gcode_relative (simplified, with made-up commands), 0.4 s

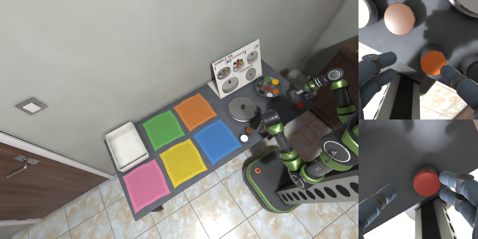R 391 -217 889, 1 -1 -100, -48 -88 0, 51, tips 0 -35 145, 12 33 147, -12 34 147. L 360 157 897, 1 0 -100, 44 -90 1, 53, tips 0 36 145, 12 -34 147, -12 -34 147. Base. Camera 144 771 1980, 44 -14 -89, -48 -87 -10

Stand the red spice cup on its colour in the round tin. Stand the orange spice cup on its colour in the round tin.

T1 G91 G1 X7.5 Y0.0 Z-3.4 A0.0 B0.3 C0.0 S51.5
T2 G91 G1 X7.1 Y0.2 Z-3.1 A-0.3 B0.4 C0.0 S53.1
M100 (base) 0.9 0.0 0.0
